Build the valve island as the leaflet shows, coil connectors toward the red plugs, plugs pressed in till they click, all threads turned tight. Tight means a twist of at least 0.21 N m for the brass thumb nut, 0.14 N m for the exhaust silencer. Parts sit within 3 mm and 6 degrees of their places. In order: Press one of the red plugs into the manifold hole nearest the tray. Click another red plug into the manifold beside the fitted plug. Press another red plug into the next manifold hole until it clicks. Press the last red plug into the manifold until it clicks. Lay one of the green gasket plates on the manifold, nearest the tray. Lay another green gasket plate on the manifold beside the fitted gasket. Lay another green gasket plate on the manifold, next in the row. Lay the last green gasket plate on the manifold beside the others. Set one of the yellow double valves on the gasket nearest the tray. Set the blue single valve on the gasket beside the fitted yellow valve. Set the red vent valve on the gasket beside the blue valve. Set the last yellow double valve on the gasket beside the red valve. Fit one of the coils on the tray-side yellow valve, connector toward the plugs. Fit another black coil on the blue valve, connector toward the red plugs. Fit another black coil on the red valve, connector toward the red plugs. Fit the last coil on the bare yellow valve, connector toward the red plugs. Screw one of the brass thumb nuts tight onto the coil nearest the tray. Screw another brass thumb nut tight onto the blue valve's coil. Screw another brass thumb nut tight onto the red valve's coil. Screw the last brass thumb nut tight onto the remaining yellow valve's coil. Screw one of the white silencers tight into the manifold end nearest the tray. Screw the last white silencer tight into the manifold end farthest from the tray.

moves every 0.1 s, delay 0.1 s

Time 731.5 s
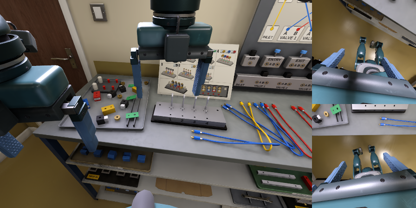C539 R506539311499600501600501508110e579498300 L459546282501600501600499508110e385502268 E496539

hold
B500501497
B500503490
B501507480
B502510470
B502513461
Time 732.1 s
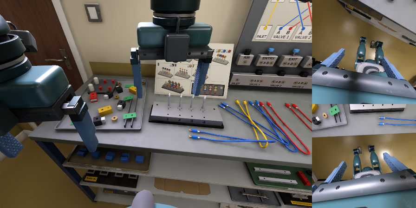C539 R506539311499600501600501508110e579498301 L459546282501600501600499508110e385502267 E496539

B502516453
B503519445
B504521438
B504523432
B505525427
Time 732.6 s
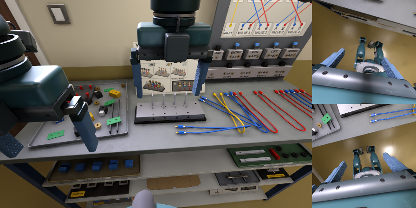C539 R506539311499600501600501508110e579498302 L459546282501600501600499508110e385502265 E496539

B505526423
B505527420
B505527420
B505526421
B505526421
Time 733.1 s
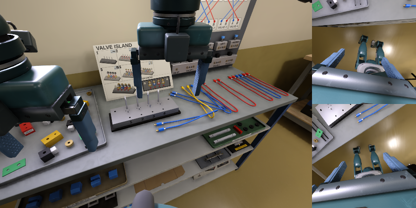C539 R506539311499600501600501508110e578498303 L459546282501600501600499508110e385502265 E496539

B505525424
B505524428
B504523433
B503521439
B503518446
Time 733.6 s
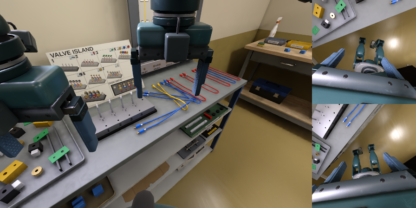C539 R506539311499600501600501508110e579498302 L459546282501600501600499508110e385502265 E496539

B503515454
B502512463
B501509472
B500506482
B500503492
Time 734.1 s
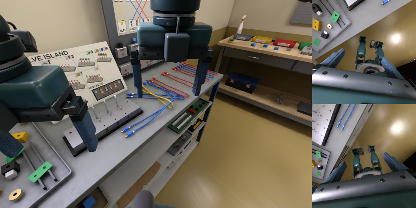C539 R506539311499600501600501508110e579498301 L459546282501600501600499508110e385502267 E496539

hold
hold
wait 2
E505500
E525501
E557502
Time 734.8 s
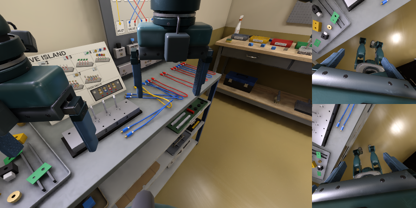C539 R506539311499600501600501507110e580498300 L459546282501600501600499508110e385502268 E496539

E591502
E617503
E630503
E626503
E607503
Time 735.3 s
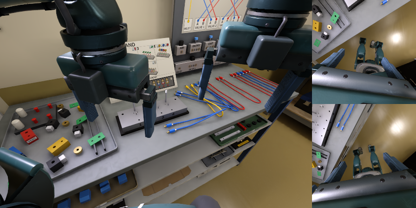C540 R542539299499600501592501461110e603497256 L487546295501600501592499462110e415502316 E523539

E574502
hold
hold
hold
hold
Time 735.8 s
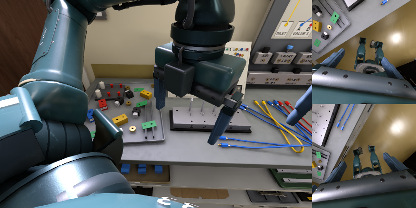C540 R565539278500600501570501429110e605497214 L513546295501600500570499429110e455502342 E545540

hold
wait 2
L494504509500495500500
L488508520500490500460
L481512532500484500460
L476514540500480500460
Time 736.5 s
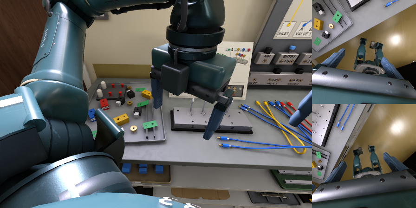C540 R566539277500600501570501428110e604497214 L511548299501600500575499434104e451505343 E546540

L474516543500478501460e454531498
L473517544500478501460
L473516543501478500460
L473516544501478500462
L474516544501478501500
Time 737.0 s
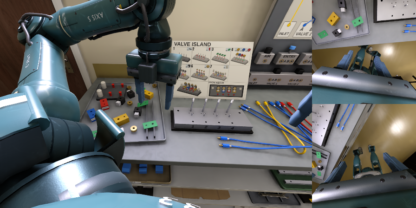C540 R566539277500600501570501428110e604497214 L497556321501600499595499468059e427523342 E546540

L474517544500477501500
L474517544501477501500
L473516545501478501500
L473516545501478501500
L474516545501478500500
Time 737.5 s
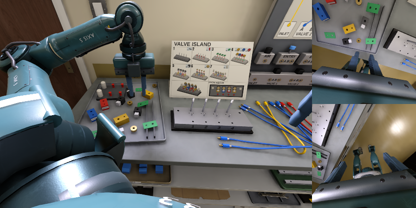C540 R566539277500600501570501428110e604497214 L483565345501600499599499510030e413537334 E546540

L474516544501478500500
L474516545501477501500
L474516545501477501500
L474516545501478500500
L474516545501478500500
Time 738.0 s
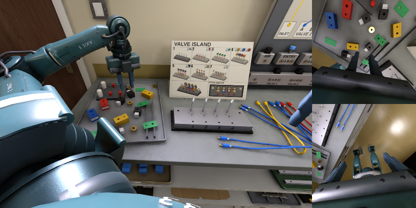C540 R566539277500600501570501428110e604497214 L469574369500600499587500550030e408541330 E546540

L474516545501477501500
L475516544501478501500
L477517542501480500500
L479518538502482500500
L483518531502485501500
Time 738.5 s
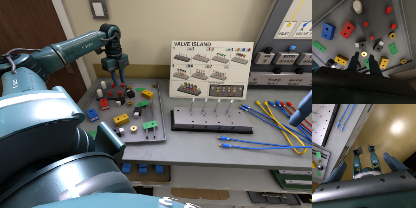C540 R566539277500600501570501428110e604497214 L455583393500600499559501580030e411540333 E546540

L490517519501491501500
L497515509501496500500
L500509503
hold
hold
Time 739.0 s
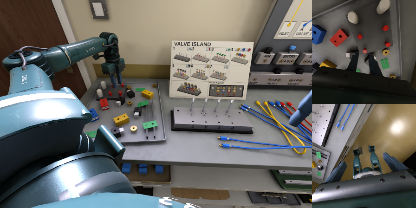C540 R566539277500600501570501428110e604497214 L449591402500600500546500589030e414539335 E546540

hold
hold
L502508501
L503518501501500499500
L503524501
L502526501
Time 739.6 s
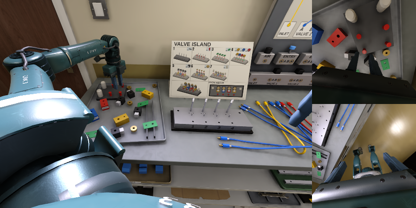C540 R566539277500600501570501428110e604497214 L450595402501600501546499589030e414539335 E546540

L501522501
L500516500
L500508499
hold
hold
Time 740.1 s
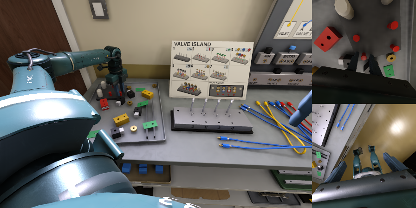C540 R566539277500600501570501428110e604497214 L451605402501600501546499589030e415540336 E546540

L500500501500500500470
hold
L500500500
hold
hold
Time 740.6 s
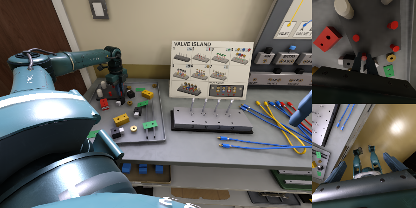C540 R566539277500600501570501428110e604497214 L451605402501600501546499589015e415540336 E546540

hold
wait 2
L500488500
L501476500
L504471497500502500500
L510473493500504500500
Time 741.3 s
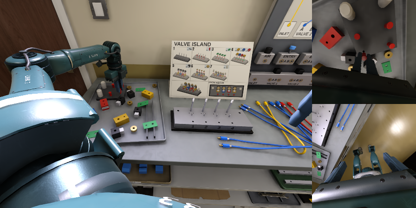C540 R566539277500600501570501428110e604497214 L451598402501600501547498588014e415540336 E546540

L523479486500508500500
L536485478500513500500
L543491474500516500500
L545495472499517500500
L546498471499517500500
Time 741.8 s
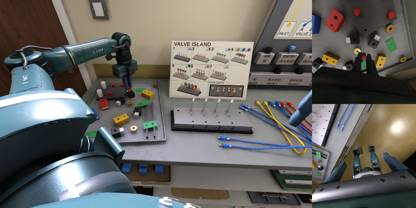C540 R566539277500600501570501428110e604497214 L468589392501600502565498576014e415539336 E546540

L546499471499517499500
L547499471500517499500e517494511
L547499471500517500500e521492512
L547498471500517500500e525491514
L546498471499517499500
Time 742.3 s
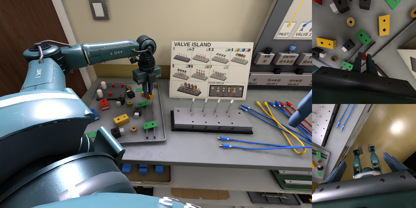C540 R566539277500600501570501428110e605497214 L493589375501600501586499552014e423536342 E546540

L546499471499517499500
L546499471500518500500
L547498471500518500500
L547498471500517500500e541493511
L545499472500516499500e541491508
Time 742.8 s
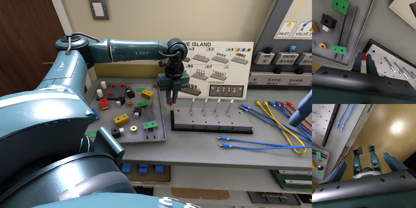C540 R566539277500600501570501428110e604497214 L519588359501600501598499521014e441533349 E546540

L543500473499516499500
L538503476499514500500
L531507481500511500500
L518512489500507499500
L507514496500503499500
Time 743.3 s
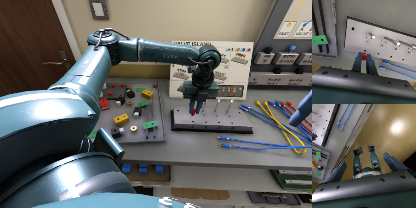C540 R566539277500600501570501428110e604497214 L539589347501600500600499495014e462530352 E546540

L501509499
L500503500
hold
hold
L499504500
L498509501
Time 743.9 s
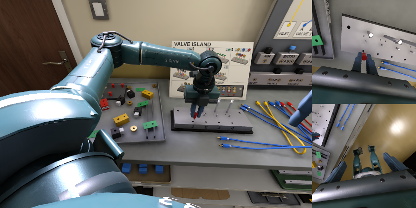C540 R566539277500600501570501428110e604497214 L540593346502600500600498494014e464532352 E546540

L498512501
L499511500
L500507500
L500502500
hold
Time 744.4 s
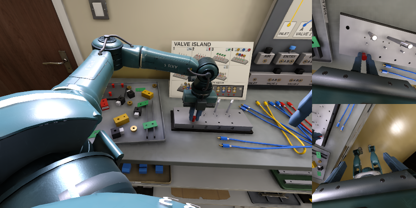C540 R566539277500600501570501428110e604497214 L539598347502600500600498494014e464534352 E546540

hold
L500503500
L500507500
L500509500
L500510500
L500512500500500501500
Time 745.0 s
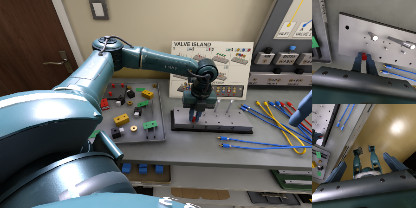C540 R566539277500600501570501428110e605497214 L539599347502600501600498494014e464535353 E546540

L500513500
hold
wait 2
L500508501
L500503500
L500500500
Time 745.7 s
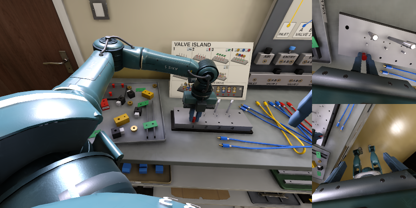C540 R566539277500600501570501428110e605497214 L539599347501600501600499494014e464535353 E546540

L500497500
L500496500
hold
hold
L500496500500500500513
hold
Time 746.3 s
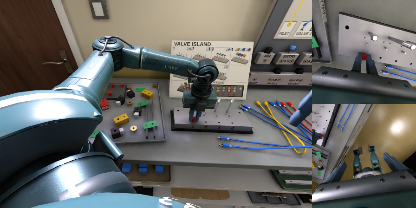C540 R566539277500600501570501428110e604497214 L539599346501600500600499494014e464535352 E546540

hold
hold
hold
hold
hold
L498490501500499500500
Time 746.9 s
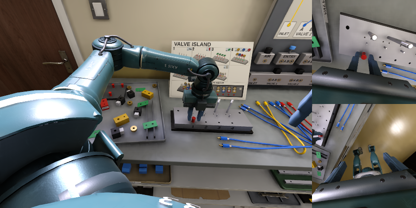C540 R566539277500600501570501428110e604497214 L539598346501600501600499494027e464534352 E546540

L494480504500498500503e493489499
L482478510500494500500
L469482516500489500500
L459488522500485500500
L453493525500482501500
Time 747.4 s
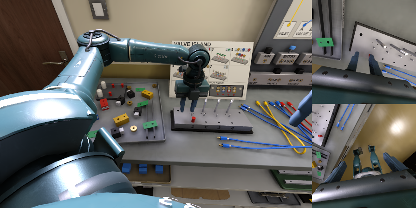C540 R566539277500600501570501428110e604497214 L529589352502600501600498507030e455531352 E546540

L451497526500482501500
L451498526500482500500
L451498526500482500500
L450498527500481501500
L451498527500481501500
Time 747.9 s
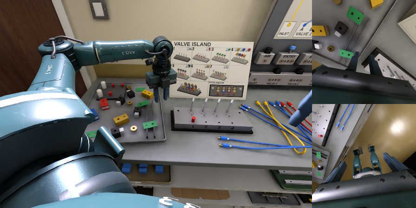C540 R566539277500600501570501428110e604497214 L503587366502600501592498540030e431534346 E546540

L451498526500482500500
L451498526500482500500
L450499526500482501500
L451499526500482501500
L452498526501482501500
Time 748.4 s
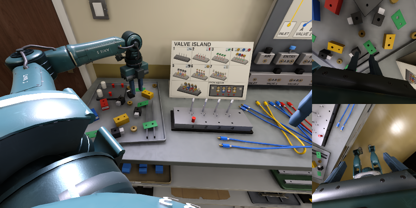C540 R566539277500600501570501428110e604497214 L476586381501600500572499569030e416538336 E546540

L451498526501481501500
L451498526500482500500
L451499526500482500500
L453500525500483501500
L459503522500485501500
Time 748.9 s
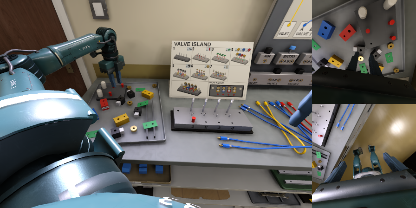C540 R566539277500600501570501428110e604497214 L449585395501600501545499590030e409540331 E546540

L468506518501488500500
L481510511501493500500
L492513505501497501500
L499509501500499501500
hold
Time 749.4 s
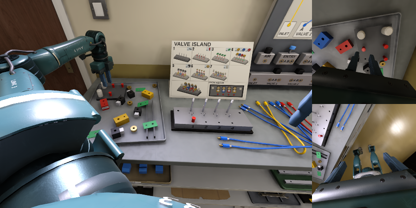C540 R566539277500600501570501428110e604497214 L437590402501600501530499595030e409540331 E546540

hold
hold
L500509499
L500520499501500499500
L501526499
L500527500
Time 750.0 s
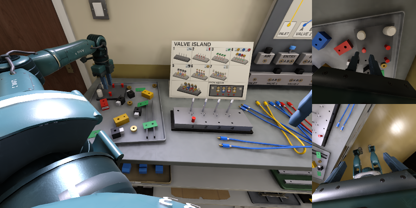C540 R566539277500600501570501428110e604497214 L437594401501600501530498595030e409540330 E546540

L501523500
L500517500
L500509500
hold
hold
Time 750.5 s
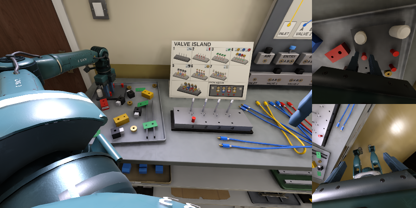C540 R566539277500600501570501428110e604497214 L437605401501600502530498595030e409541331 E546540

L500500500500500500470
hold
hold
hold
hold
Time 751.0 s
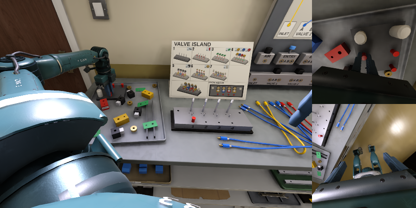C540 R566539277500600501570501428110e604497214 L437605401501600502530498595014e409541331 E546540

hold
L500488500
L500476500
L501468499
L503466498500502500500
L513468494500505500500
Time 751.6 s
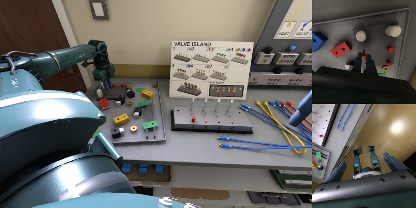C540 R566539277500600501570501428110e604497214 L437596401501600502530498595014e408540330 E546540

L524474489500508501500
L536482483500511501500
L544488479499514500500
L547492478499515500500
L548493477499516500500
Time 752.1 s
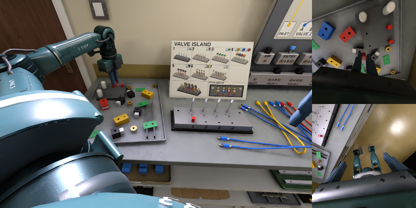C540 R566539277500600501570501428110e604497214 L452584394501600502546498589014e409539331 E546540

L548494477500516500500
L547494477500515499500
L548494477499516499500
Re500500500 L548494477499516500500e522494516
L548494478500515500500e524493516
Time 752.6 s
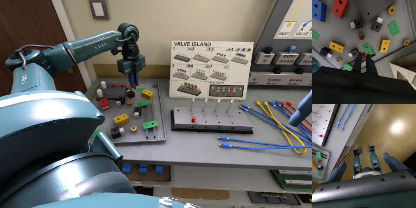C540 R566539277500600501570501428110e604497214 L478580381501600502570498571014e417538337 E546540

L548493478500515499500e528491516
L547494477500516500500e530493516
L548493477500516500500
L548494477500516500500
L548494478500516499500
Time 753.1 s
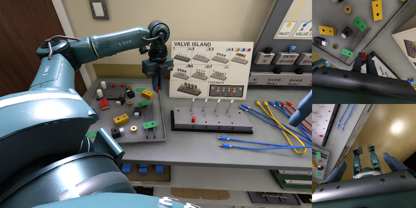C540 R566539277500600501570501428110e604497214 L504576369501600502588498547014e433535346 E546540

L548494477499515499500
L547494477499515500500
L547494478500516500500e545491506
L548494478500516500500e544491503
L547495478500515499500e545492500
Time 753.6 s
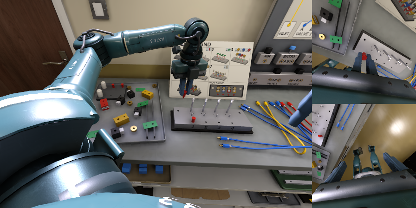C540 R566539277500600501570501428110e604497214 L530573356501600501598499519014e456531352 E546540

L543498479500514499500
L535504483500511499500
L526510487500508500500
L514518493500505500500
L505525498
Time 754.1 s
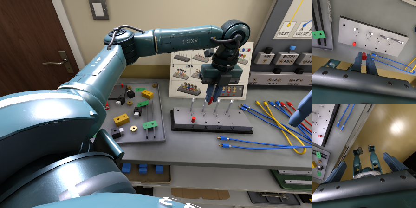C540 R566539277500600501570501428110e604497214 L551574346501600501600499496014e476529351 E546540

L501529501
L499531501
L499529500
L500524500
L500514500
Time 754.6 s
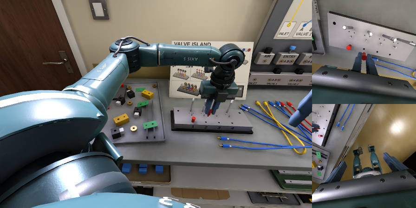C540 R566539277500600501570501428110e604497214 L553589345501600501600499494014e477536351 E546540

hold
L500500500
hold
L500501500
L500505500
L500509500
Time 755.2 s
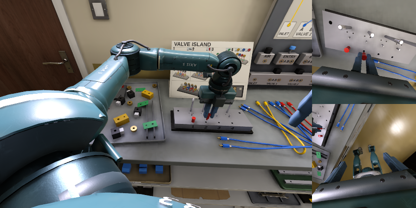C540 R566539277500600501570501428110e604497214 L553593345501600501600499495014e477538351 E546540

L500511501
L500511500
L500507500
hold
hold
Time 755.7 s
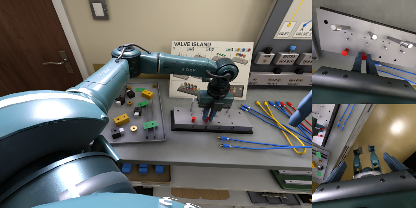C540 R566539277500600501570501428110e604497214 L553598346501600501600499495014e477540351 E546540

hold
L500503500
L500507500
L500509500
L500510500
L500512500
